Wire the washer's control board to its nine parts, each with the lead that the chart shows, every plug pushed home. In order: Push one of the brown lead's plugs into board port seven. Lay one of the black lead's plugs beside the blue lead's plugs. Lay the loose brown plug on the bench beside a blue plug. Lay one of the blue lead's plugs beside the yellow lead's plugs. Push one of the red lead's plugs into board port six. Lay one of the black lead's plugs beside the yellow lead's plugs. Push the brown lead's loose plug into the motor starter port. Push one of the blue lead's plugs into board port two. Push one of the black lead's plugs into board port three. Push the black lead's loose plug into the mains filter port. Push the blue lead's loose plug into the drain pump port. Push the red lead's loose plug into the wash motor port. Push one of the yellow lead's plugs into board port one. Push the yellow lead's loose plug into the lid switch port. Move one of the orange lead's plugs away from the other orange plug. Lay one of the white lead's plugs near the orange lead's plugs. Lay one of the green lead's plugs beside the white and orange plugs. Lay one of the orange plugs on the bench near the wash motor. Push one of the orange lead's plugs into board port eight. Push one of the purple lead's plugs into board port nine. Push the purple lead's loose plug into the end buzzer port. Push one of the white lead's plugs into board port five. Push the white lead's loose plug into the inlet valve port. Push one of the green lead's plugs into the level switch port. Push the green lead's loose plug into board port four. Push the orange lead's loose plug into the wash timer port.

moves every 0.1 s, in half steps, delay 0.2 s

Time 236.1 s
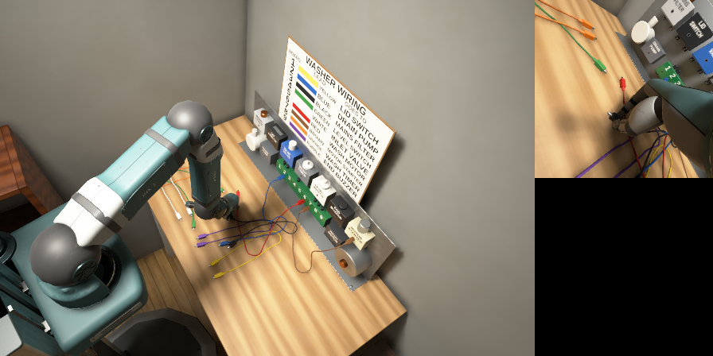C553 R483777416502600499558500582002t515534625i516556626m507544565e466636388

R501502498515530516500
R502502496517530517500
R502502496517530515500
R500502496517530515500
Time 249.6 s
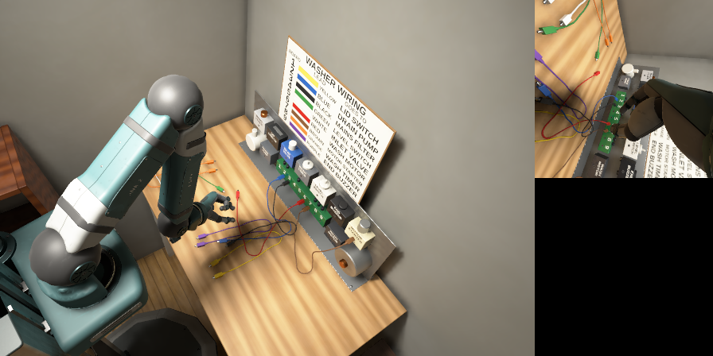C553 R486735393574567504495500600015t515526624i515568626m506543574e464611376

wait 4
R501518498t500497500i500503500
R499538497
R500564496i500502500
R499582493
R497594492500502500500
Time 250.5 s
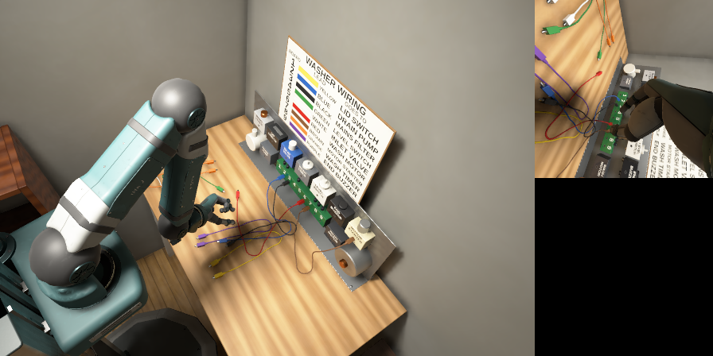C553 R486741392574567504495500600018t515524624i515570626m506543574e467619379

R496598489
R493594490
R495584491
R495570496
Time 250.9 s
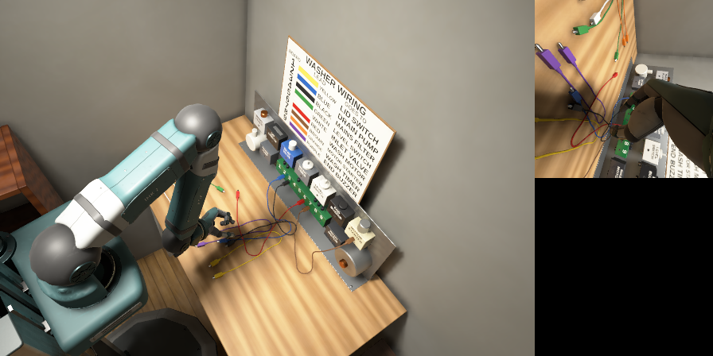C553 R486761390574567503496500600019t515523624i515570626m506543574e472642384

R496558498
R498544499
R498530499
R500516500
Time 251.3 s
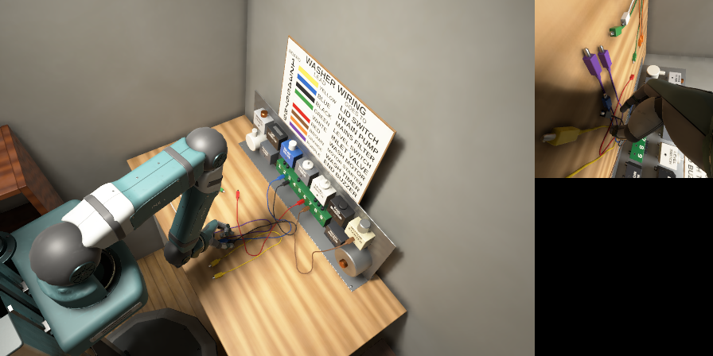C553 R485775390574567503496500600019t515523624i515570626m506543574e473656385

hold
hold
Rt501505500i500495500
hold
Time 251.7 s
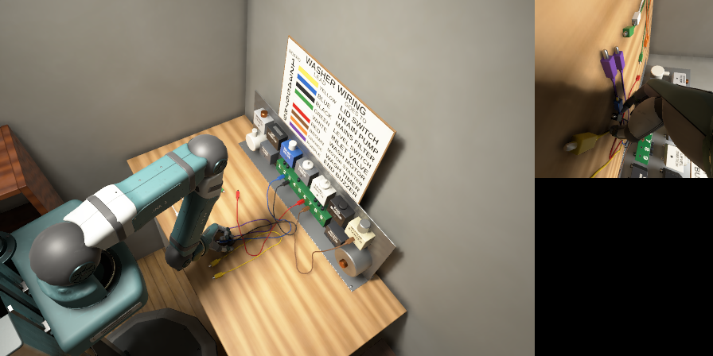C553 R485778389574567503496500600019t515523624i515570626m506543574e473658385

Rt500505500i500494500
Rt500504500i500494500
Rt500503500i500494500
Rt500503500i501494500
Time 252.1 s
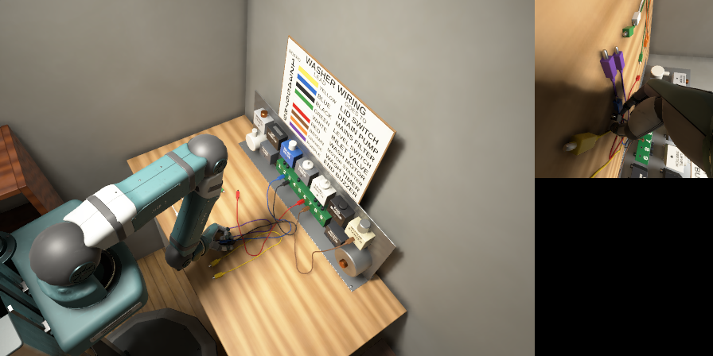C553 R485778389574567503496500600010t515529624i515564626m506543574e473658385

Rt500504500i501493500
Rt500501500i501493499
Rt500499500i501492499
Rt500502500i500495499
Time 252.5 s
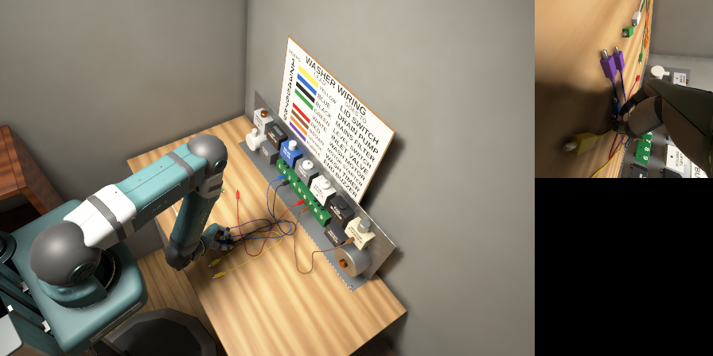C553 R485778389574567503496500600005t515531625i516558626m506543574e473658385

Rt500509498i501491497m500500499
Rt501512497i502489496m500500497
Rt501512497
Rm500500497
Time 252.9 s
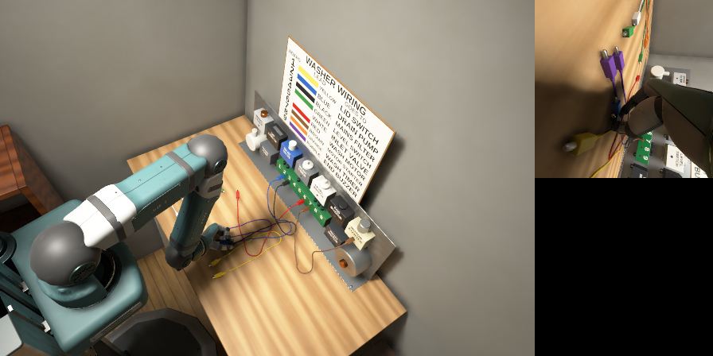C553 R485778389574567503496500600003t515531624i516554626m506544573e473658385

Rt501509498i501492497m500500497
Rm500500497
R500500500m500500497
Rm500500497
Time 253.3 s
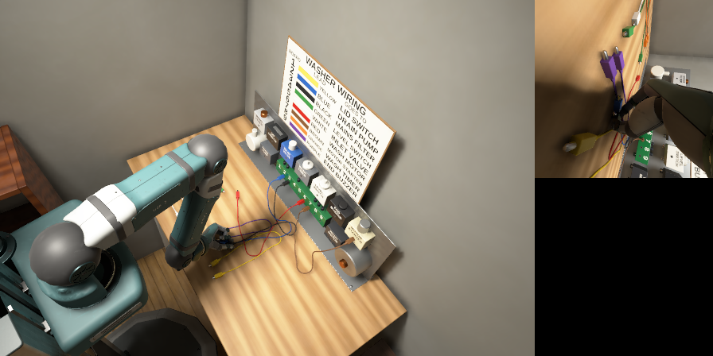C553 R485778389574567503496500600003t514532625i516555626m506544569e473658385

hold
Rm500500497
R502484505501504507500
R505460513501508516500
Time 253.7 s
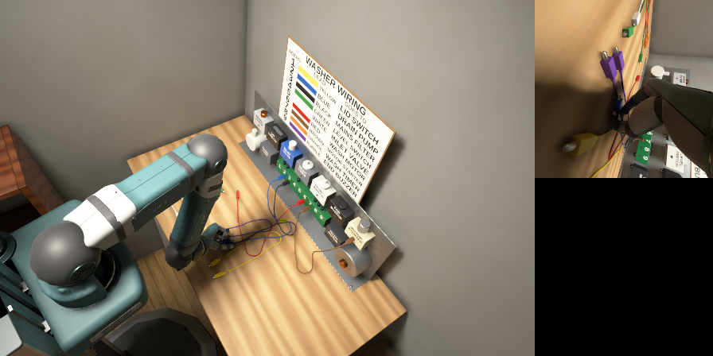C553 R485778390574567503496500600003t514532625i516555626m506544566e473658385

R515446534501514531500
R524444558498524546500
R533452571499532555500t501510497i501491497m500501499
R538468573496538556500t501511497i502489496
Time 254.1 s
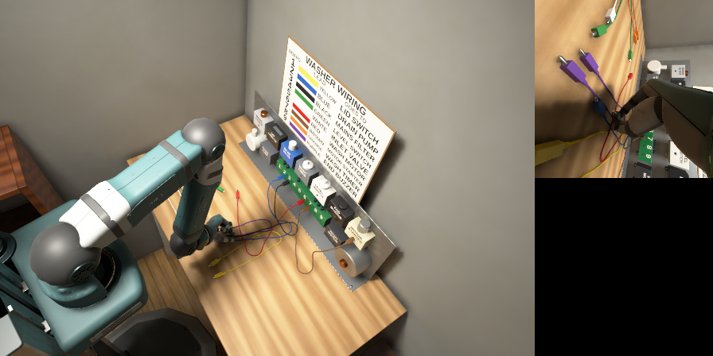C553 R487770394563578498504499600002t515532625i516554626m506544564e472645385

R544486571495542553500t501513496i502488495m500501499
R547502569493546552500t501514496i502486495
R548514567490548549500t502515495i503484494
R547520569489550546500t502516495
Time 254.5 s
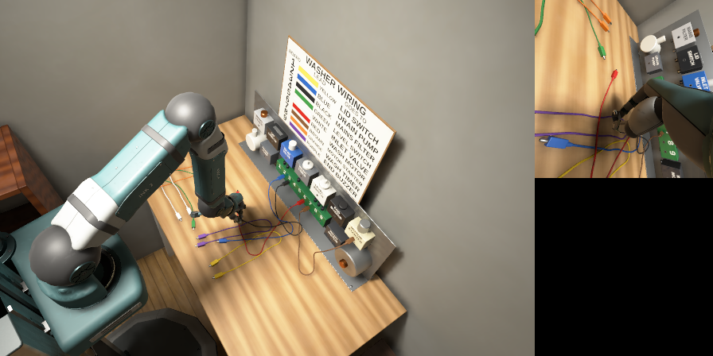C553 R494765409526595484530508595002t515532624i516554625m506545563e468625381

R538528569488544539500i503483493
R527536570487536532500
R507534561490522522500
R489526546495510511500
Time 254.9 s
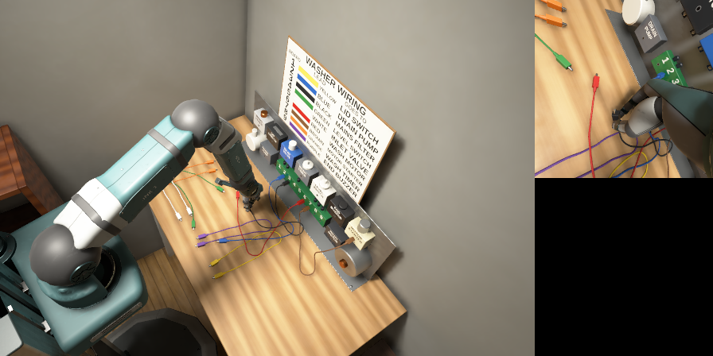C553 R502772424485595473556531577002t515533624i516554626m506545563e470634384

R483514527498502504500t501515495i503484493
Rt500510497i502489496m500500499
Rt500504499i501496499
R500500500t500499500i500501500m500500501
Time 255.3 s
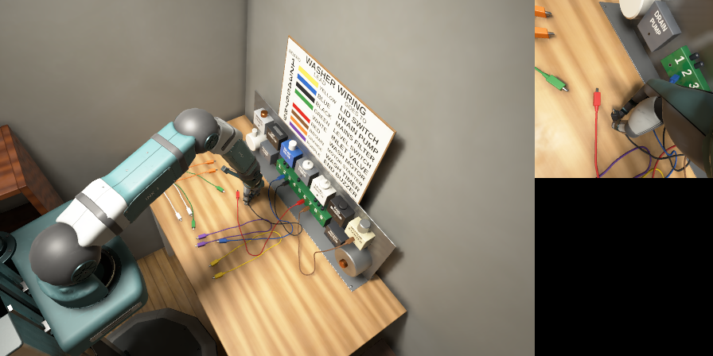C553 R500775431478593471557536574001t516533624i516554625m506545563e469640387

Rt500497500i499502500m500500501
Rt500495500i499504500
Rt500494500i499510499m500499503
Rm500500504
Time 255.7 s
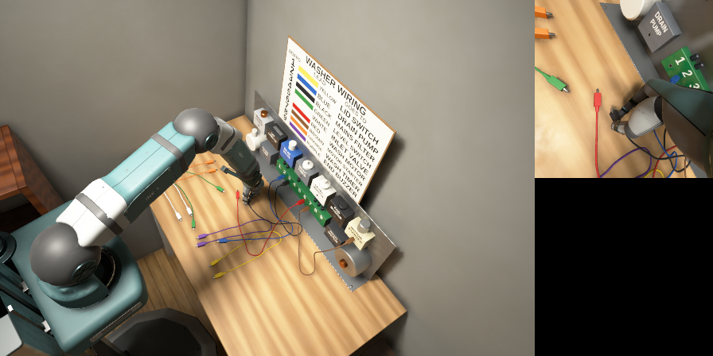C553 R500775431479593471557536574006t516530624i516557626m507545564e469640387

Rt500501500i500506500m500499507
Rt499500500i500504500m500500504
R500488500500502500500i500503500
R501470498503502499500m500500502
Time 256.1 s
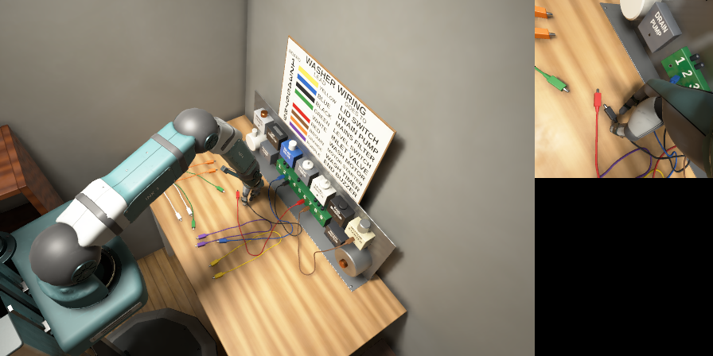C553 R500775431479593471557536574013t516527624i515566625m507544569e469640387

R501450494512508493500t500499500
R501440489525516485500m500500502
R500438487533520482500m500500502
R499442484535520481500
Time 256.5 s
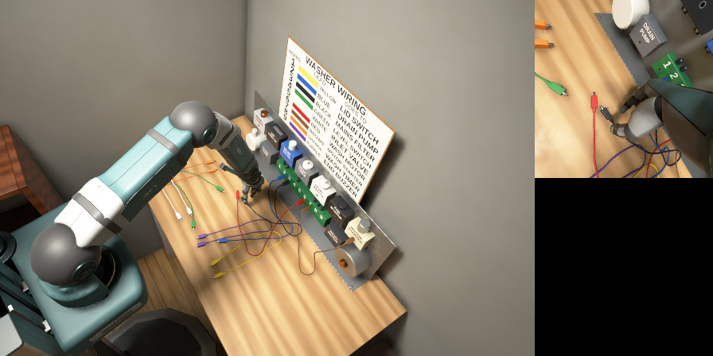C553 R500768431481596478561529573015t515526624i515568625m507544572e468634386

R500452487532518484500
R499464488525512490500m500500501
R499480493514508493500
hold
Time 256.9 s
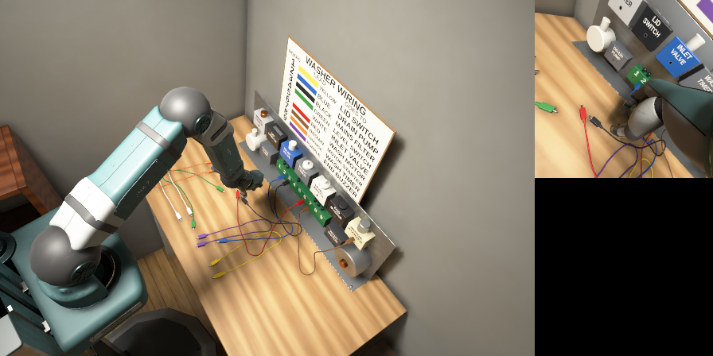C553 R500756429492600505573502568015t515526624i515568625m507544573e466620381

hold
hold
R500500500
hold
hold
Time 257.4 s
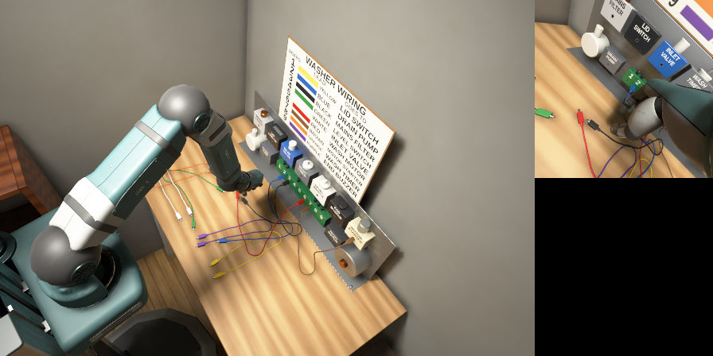C553 R500755428494600507574500567015t515526624i515568625m507544574e466620380

R495520506501502503500
R490540513505506504500
R485558517506508505500
R483568517508508506500
R488568512506506505500
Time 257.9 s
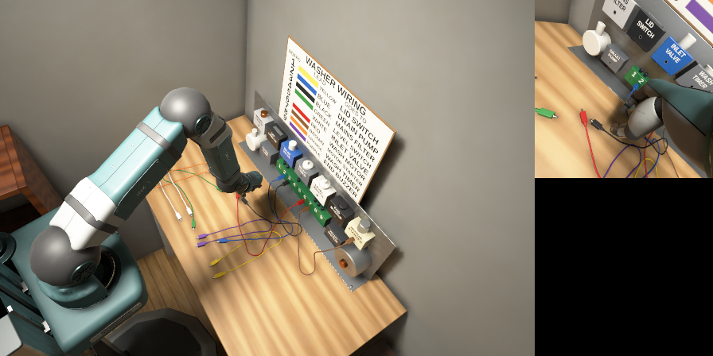C553 R499760430492599510576500565015t515526624i515568625m507544574e467627384

R493560506
R496544503
R498530499
R501516498
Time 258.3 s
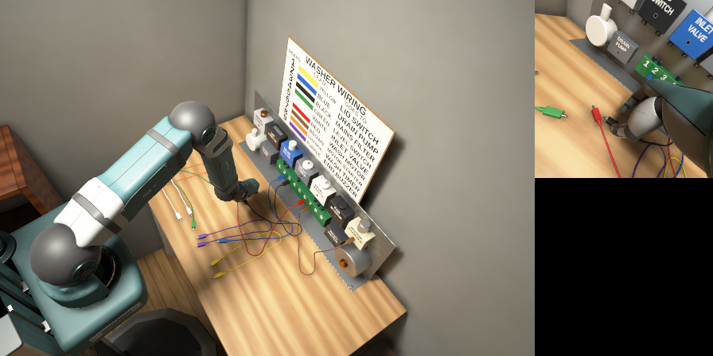C553 R496774432489599513578501562015t515526624i515568625m507544574e468638387

hold
hold
R500500500t500505500i500496500
hold
